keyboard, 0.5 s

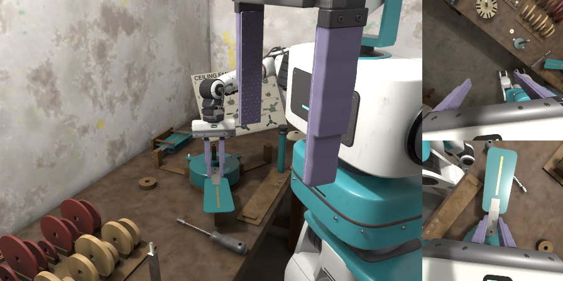R -3 535 938, 1 98 -20, -100 0 -4, 27. L 60 134 302, 0 100 0, -30 0 95, 128. Base. Camera 626, -1 41 91, 100 3 0

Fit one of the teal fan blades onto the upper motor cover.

R> f4 x15
